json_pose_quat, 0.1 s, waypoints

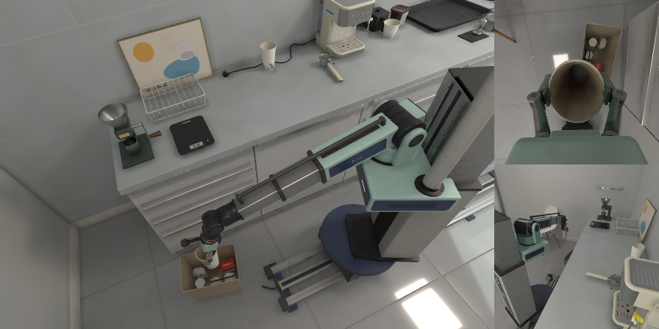R 766 314 712, 31 13 -94, 40 -92 0, 68. Base. Camera 460 754 1815, 11 -64 -76, -99 -6 -10
{"arm": {"position": [0.766, 0.314, 0.712], "rotation": [0.034, -0.965, -0.202, -0.166], "gripper": 0.068}, "base": [0.000, 0.000, 0.000]}

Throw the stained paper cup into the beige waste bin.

{"arm": {"position": [0.779, 0.250, 0.594], "rotation": [0.030, -0.970, -0.177, -0.167], "gripper": 0.066}, "base": [0.000, 0.000, -0.001]}
